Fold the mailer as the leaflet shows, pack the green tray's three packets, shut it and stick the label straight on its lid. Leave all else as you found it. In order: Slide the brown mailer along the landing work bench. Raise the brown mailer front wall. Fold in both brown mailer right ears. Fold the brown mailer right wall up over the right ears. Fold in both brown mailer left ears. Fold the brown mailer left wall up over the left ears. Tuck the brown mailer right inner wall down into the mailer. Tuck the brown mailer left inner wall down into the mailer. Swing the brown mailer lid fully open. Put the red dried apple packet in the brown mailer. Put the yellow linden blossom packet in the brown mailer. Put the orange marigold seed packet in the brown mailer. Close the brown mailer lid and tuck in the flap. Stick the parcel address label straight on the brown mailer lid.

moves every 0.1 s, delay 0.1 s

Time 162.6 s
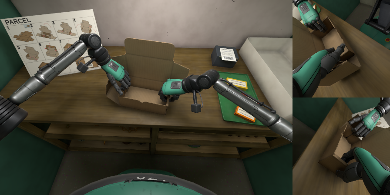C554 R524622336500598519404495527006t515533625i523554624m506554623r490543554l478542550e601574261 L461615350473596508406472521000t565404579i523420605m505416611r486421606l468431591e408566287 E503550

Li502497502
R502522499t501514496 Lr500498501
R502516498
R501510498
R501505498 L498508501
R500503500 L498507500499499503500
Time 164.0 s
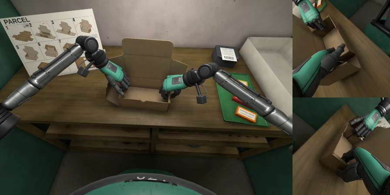C555 R525621339498599515401496513006t516535624i523556624m506556624r490544555l478542550e598573265 L460614346472596504404472507000t565404579i523419605m505416611r487421606l468431591e404567282 E503550

hold
L498508497i501498501
R500503502 L499508497498501502500r500499500
hold
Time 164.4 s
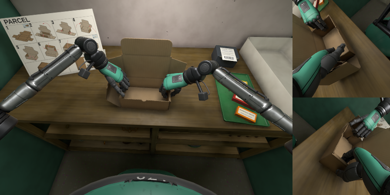C555 R525621341497599515400496507006t516535624i523556624m506556624r490544555l478542550e597573267 L460614345471596502404471502000t565404579i523419605m505416611r487421607l468431591e403568281 E503550

hold
R501502500499502500500t500506498i500499499m500498499 L500497498
R501500498499504500500t500501500i500499500m500499500 L502484498499501502500
R501499498t500499500i500501500m500501500 L502467500500500497500i501498501
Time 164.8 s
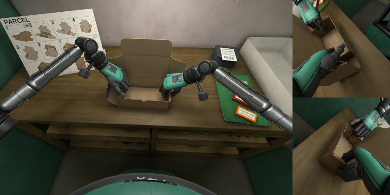C555 R525621341497599515400496508006t515535624i523556624m506556624r490544555l478542550e597573267 L460614344471596501404471503000t565404579i523419605m505416611r487421606l468431591e403568281 E503550

R501495498t500499500i500502500m500502500 L501454501500500492500i500501500r500501499
R500485499t500498500i500503500m500503500 L498450501500499488500i499502499
R498474500500501500500t500498500i500503500m500503500r500500499 L496451501499499487500e490487501
R493466501498505500500t500494499i500507500m500507500r500498502l500500502e503489509 L496459502499499488500
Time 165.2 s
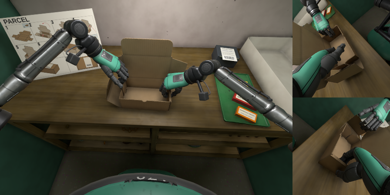C555 R526619340497599514401496511010t515533625i523558624m507558625r490544556l478542550e598572266 L461598344480598501402480502000t565404579i524418606m505416611r487421606l468431591e401564281 E503550

R486465503496511500500t500495500i500507501r500499503l500499503 L497469502499499491500
R475476505493517500500m500505501r500498507l501498506 L498484501
R468492506491522500500t500499500r500499504l500499503 L499495501500500498500
R469512506492521500500r500497504l501498503
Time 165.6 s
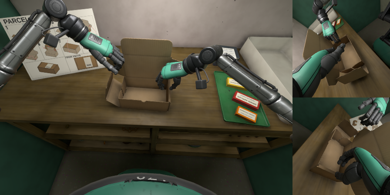C555 R520606341499600510403497525023t515527625i523565625m507565625r490542559l478540554e597569270 L460584345493600500400493501000t565404579i523419605m505416611r487421605l468431591e398560281 E503550

R477526506494517500500m500501500r500498503l501499503 L500501500500500500500
R487540502496510501500r500499503l501499503
R496545501
R500542499r500501502l500500501
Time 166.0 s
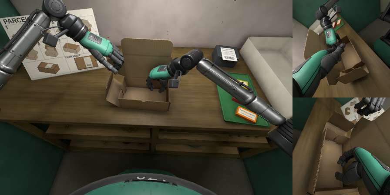C555 R511615343500600500412500548023t515527624i523566625m507566625r490539564l479539558e590573273 L460584345494600500400494501000t565404579i523419605m505416611r487421605l468431591e398560281 E503550

R500532500501500500500l500500501
R500522500
R500514500
R501511499
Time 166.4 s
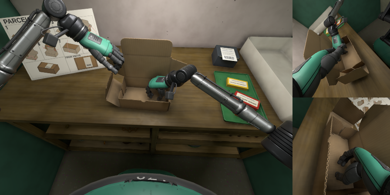C555 R510628343500600500412499548024t515527624i523566625m507566625r490540566l479539559e587577271 L460584345493600500400493501000t565404579i523419605m505416611r487421605l468431591e398560281 E503550

hold
hold
Ri501501500
Rt499501501
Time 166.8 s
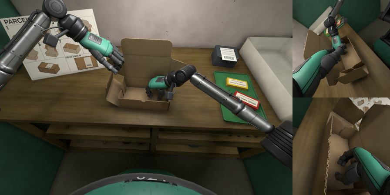C555 R510628344500600501412500548024t515527624i523566625m507566625r490540566l479539559e587577272 L460584345493600500400493501000t565404579i523419605m505416611r487421605l468431591e398561282 E503550

L500501503
Ri500501500
L500501503
Rt499501500
